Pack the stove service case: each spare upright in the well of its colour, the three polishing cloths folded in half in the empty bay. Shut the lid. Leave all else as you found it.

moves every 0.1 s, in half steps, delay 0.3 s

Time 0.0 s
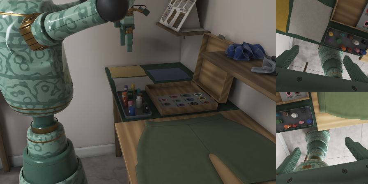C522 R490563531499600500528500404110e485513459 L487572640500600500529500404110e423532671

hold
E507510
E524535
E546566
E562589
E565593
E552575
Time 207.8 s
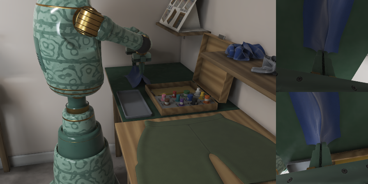C522 R505633659500600499597500525002e506571588 L494633706499600500403499475003e424567723

R515456492497490496500 L499454488498490499500
R527470492497482496500 L500470482497482501500
R536484487498476495500 L498486474497476501500
R541494486497474494500 L499494468496474500500
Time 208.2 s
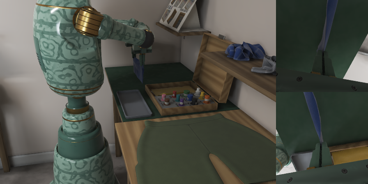C522 R507620659501600498596500527002e510564587 L494619706500600499404500473003e423561726

R544498485497472492500 L500498466496472500500
R543498487497470492500 L501498464494470499500
R542498488499470493500 L500498462494470499500
R541500490499472493500 L500498462496470500500
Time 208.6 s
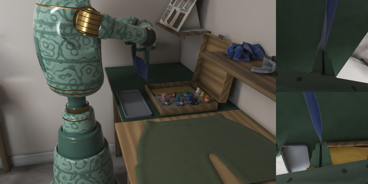C522 R514617656504600497590497543002e512561585 L494617700500600497410499457002e424559726

R540498492499472493500 L503498461496470498500
R540498492499470493500 L504498459495472497500
R540498492500470491500 L504498459495472497500
R539498494500472491500 L505498460496470498500
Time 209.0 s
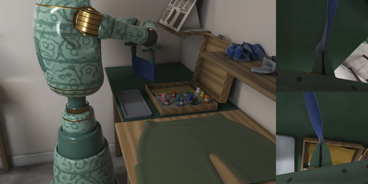C522 R524617654510599497579494562002e514561583 L494616692502600494422497438002e426559726

R538498497500472491500 L508498459496470498500
R539500498502472492500 L511500458496472498500
R541500499502472492500 L514500460496472495500
R543500500502474492500 L519500460496472495500
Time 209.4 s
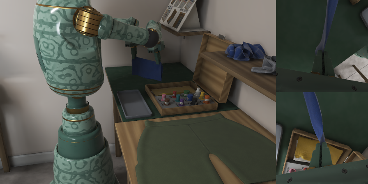C522 R532617653516599500563490577002e515562581 L495616684505600491437496423002e428559725

R544500503502472492500 L520502461497472496500
R541502504502472492500 L521502459496472498500
R541502504502472492500 L523502460497472496500
R539500503504474493500 L523502460497472496500
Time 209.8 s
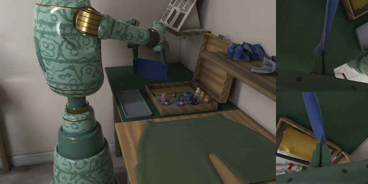C522 R541617653520598504546487588002e516562579 L498616675509599490454495411002e432561723

R538500504505474491500 L524500458497472496500
R536500505505474491500 L527500458497472496500
R536502505504472493500 L527500458498472495500
R536500505505472494500 L527502458498472495500
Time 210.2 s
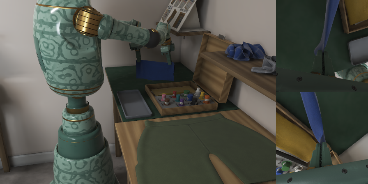C522 R551618654524597511524483595002e517562578 L504617666513599491476494403002e441562718

R531500505505474494500 L528502460497472496500
R529500504505476494500 L529502461497474496500
R525500504505478494500 L526500464500476496500
R523500503505478496500 L525500466500478496500
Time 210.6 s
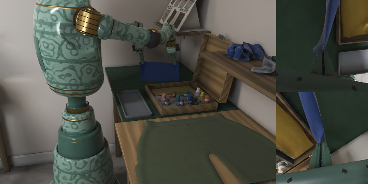C522 R558619655524595518506479598002e517562577 L509617658518598493494494400002e447563714

R520502504505480496500 L522500471499480497500
R518500505505482496500 L523500474499482497500
R514500503504486497500 L519500476499484497500
R512502502504488497500 L516502479499486497500
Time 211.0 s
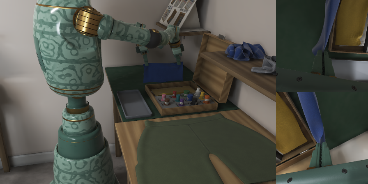C522 R563619655524594525490476597002e518562577 L515618650521598495511493401002e454564708

R507512499 L510514485501492498500
R503526495501496498500 L505526491
R504532488500498500500 L502532488
R508532481 L506530480501500503500
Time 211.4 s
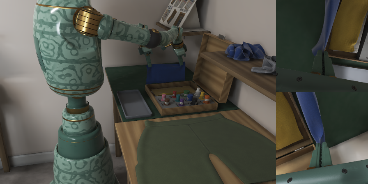C522 R566620656522593530480474594002e517562577 L519618646523597498521492403002e459565703

R510528473 L509528475
R511526470 L511526470501500503500
R512524468497500501500 L512524468502500501500
R512522468 L512524468502500501500
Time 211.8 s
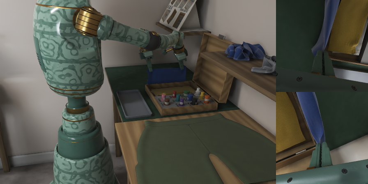C522 R567627653522593530479474594002e517564576 L520625643522598498522493403002e460568700

R512522468496498503500 L511522470502498501500
R515522467 L512522468501498503500
R514520469496500503500 L513522466501500503500
R512520468 L513522466
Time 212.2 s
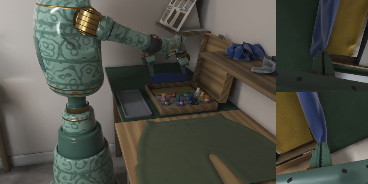C522 R570632647522593529479475595002e518567572 L523631636521598499522495403002e464571693

R513520466497500501500 L512520468
R511520465497498501500 L511520467502500501500
R511520465497498501500 L510520464
R510520464 L510520464501500503500
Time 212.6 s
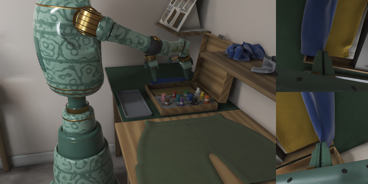C522 R573637640520594527479477595002e518569570 L526635629519598500522496403002e467573684

R510520464497500501500 L510520464
R509520466 L510520464
R510520464497500501500 L509520466502500501500
R510518464e505502482 L507518465
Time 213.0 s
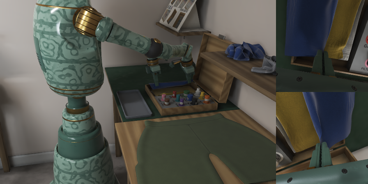C522 R575641632519595526478478595002e519571566 L529640622518598501522497402002e470575676

R509516466499500502500e505500482 L507516465501500503500
R508514468 L505514469
R503512472497498501500 L503514472502500501500
R503510477497498501500 L503512477502500501500
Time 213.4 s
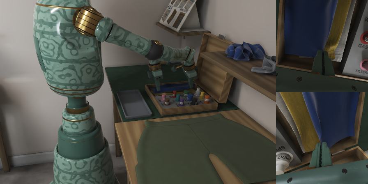C522 R578645625518595524479480596002e519572563 L531644615517599502522498402002e472577666

R503508481 L501508480
R503506486 L501506485
hold
hold
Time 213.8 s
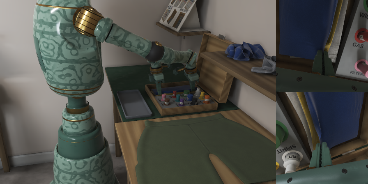C522 R579648619517596523478480596002e519573559 L532647609515599503522500402002e472577658

L501500498
hold
hold
hold
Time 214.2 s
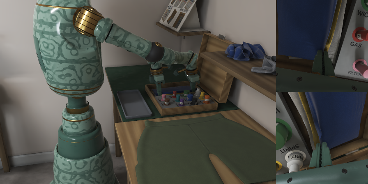C522 R579649618517596523478480596002e520573558 L532647608516599503522500402002e473577655

R498500499500500500511 L498500499500498500511
hold
L498500499500500500500
R500498500 L499498502
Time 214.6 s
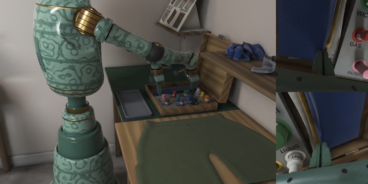C522 R579649618517596523478480596005e519573558 L532647608516599503522500402004e473577655

hold
hold
hold
hold
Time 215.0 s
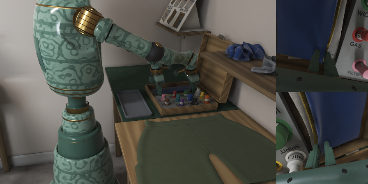C522 R579649618517596523478480596013e520573558 L532647608515599503522500402013e473577655

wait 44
R499494493 L502494492
R501488485 L504490484500502500500
R503482481 L503482481
R501476485500500500503 L504476484
R500472491 L503472490
R499470497500500500503 L499470497500500500504
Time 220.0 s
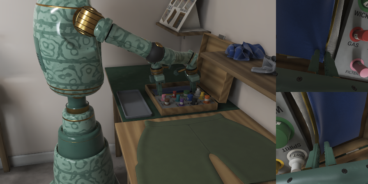C522 R579647616517596523478480596013e520573554 L533646606515599503521500402013e473576653

R499468502 L499468502
R498466504 L501468503
R499466502 L498468504
R496468503500500500505 L496470507500500500506
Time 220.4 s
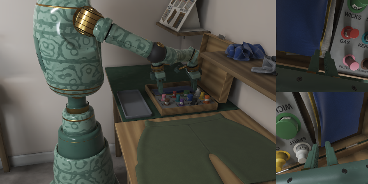C522 R580643614517596523478480596018e522572551 L533641604515599503521500402018e474574653

R484464501498500495500 L490476519501504498500
R472456497498502487505 L484482535500508496505
R462448491498504483500 L477484549500510496500
R457440491499504481508 L471482555500510496505
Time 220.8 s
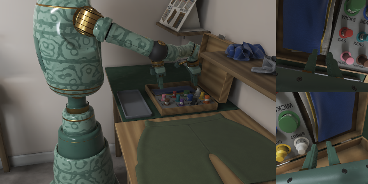C522 R580636615517596523478480596023e523570549 L533635605515599503521500402023e475572656

R468430492497502480500e509472457 L467480562501512494500
R486420493495502479509 L465480567503514495506
R502416492495502479500 L464480569503516495500
R515410492497502480508 L464478569501516494511
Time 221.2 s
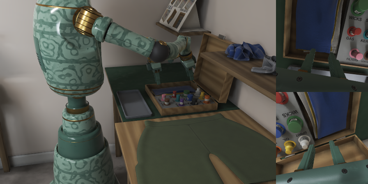C522 R573625614529593521478485596036e524568538 L528631614519598502515499401033e473573670

R520408492497502480500 L467478566499520493500
R522408493495502479509 L469478563499524493513
R521408495494500481500 L470478561499528493500
R521408495496500482508 L471478559497528492512
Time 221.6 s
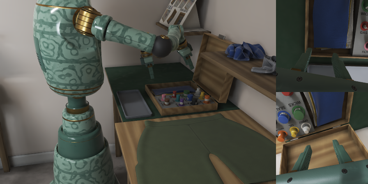C522 R573607612543588519478490597053e526560533 L521627628524597501503500400050e466572688

R525410495497502480500 L471478559498528490500
R533418497497502480505 L470480557498528490510
R548434503499500486500 L473480556499528493500
R562448508500500491503 L475482552498526495510
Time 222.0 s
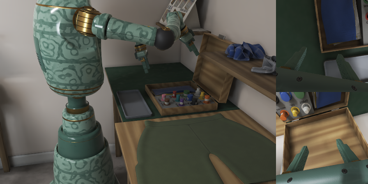C522 R578588611555582516477497597070e528552533 L514622641529596494484498401075e455570703

R565458509499500493500 L478482547498524495500
R561462512499500493503 L478484542499522493506
R553468510501500494500 L479486536498518495500
R550470508 L481488533498516495506
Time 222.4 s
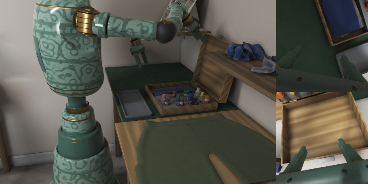C522 R588573612564576514478500597078e530546536 L508618653533593486464498407095e442568715

R542476506500500496500 L485488528500514496500
R535480507500500496503 L488490523499512497503
R529484506 L490492519499510497500
R520488504502500496500 L490494515499508497500
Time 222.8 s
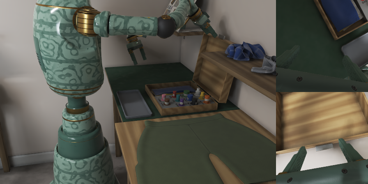C522 R600566614566573514478501598081e530542544 L504615661535592480451499413107e431565721

R511492501 L494496508
hold
R500498500
hold
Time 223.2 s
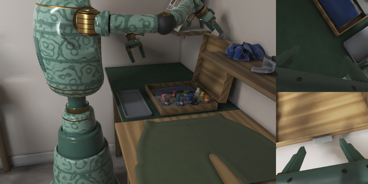C522 R606563615568572514478502598084e530540548 L502613665535591477444500417110e426563724

R500500500
R506506501
R514514503500500500497
R519518503
R519518503
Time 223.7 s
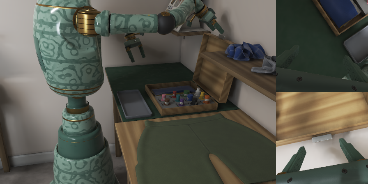C522 R607563615568571514478502598084e530540549 L502613666535591476444500417110e425563724

R518516505
R516516504
R512514502
R511510501
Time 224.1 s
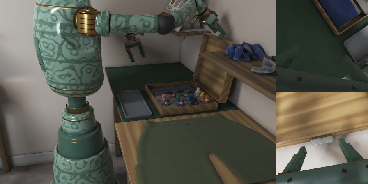C522 R611566616568572514478502597081e530540551 L502613666535591476444500417110e425563724

R506504501
hold
hold
hold
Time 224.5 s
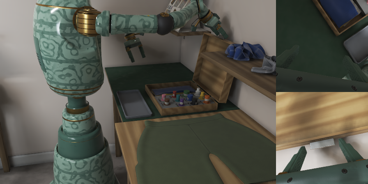C522 R614569617568572514478502597081e529541554 L502613666535591476444500417110e425563724

R498498499500500500497
hold
R498498499500500500497
hold
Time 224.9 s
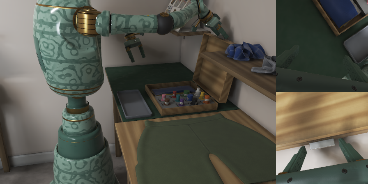C522 R614570617568572514478502597081e529541555 L502613666535591476444500417110e425563724

R498500499500500500497
hold
R500498500500500500497
R500498500
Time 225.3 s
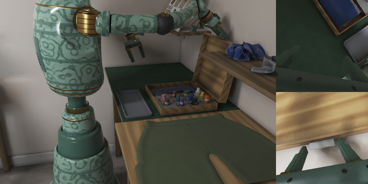C522 R614570617568572514478502597072e529541555 L502613666535591476444500417110e425563724

R498498499500500500497
R498500499
R500500500500500500497
hold
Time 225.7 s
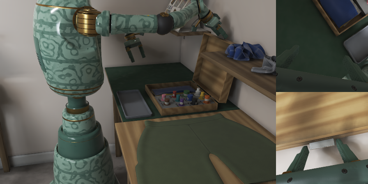C522 R614570617568572514478502597066e529541555 L502613666535591476444500417110e425563724

R498498499500500500497
hold
R499498497500500500497
hold
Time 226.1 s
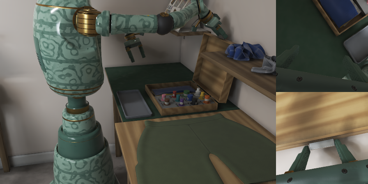C522 R614570617568572514478502597060e529541555 L502613666535591476444500417110e425563724

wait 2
R491496495
R483494493
R475492491
R469492490499500502500
R465492489
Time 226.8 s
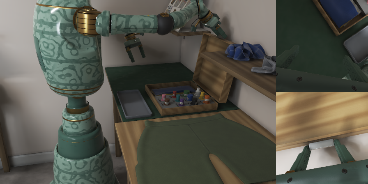C522 R613570617568572514478502598060e529541554 L502613666535591476444500417110e425563724

R461494488498500504500
R457494487
R455496487498498504500
R453498486498498504500
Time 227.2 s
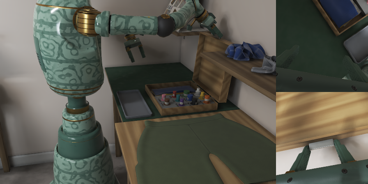C522 R606568615568572513479502598060e530543548 L502613666535591476444500417110e425563724

R449500485498498504500
R449502485498500504500
R449504485497500505500e500492470
R451506486e499494472
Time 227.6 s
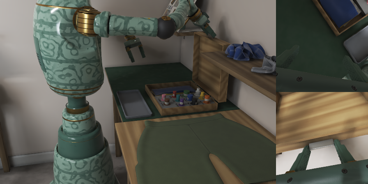C522 R597567613567573514478501598060e530543543 L502613666535591476444500417110e425563724

R451508486497498505500
R453510486
R456512486498500504500
R459512488498500504500
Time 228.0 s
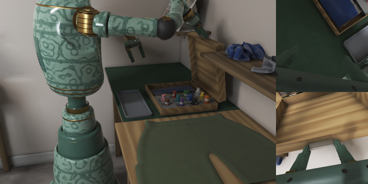C522 R587568611565575513479501598060e530543537 L502613666535591476444500417110e425563724

R462514487497500505500
R465514489
R470514489
R476512490498498504500
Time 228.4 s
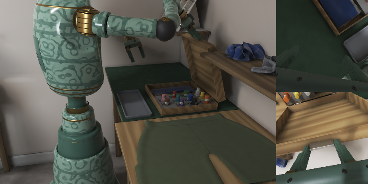C522 R577569609564576513479501598060e530543532 L502613666535591476444500417110e425563724

R483510493
R492508494498500504500
hold
R502504496
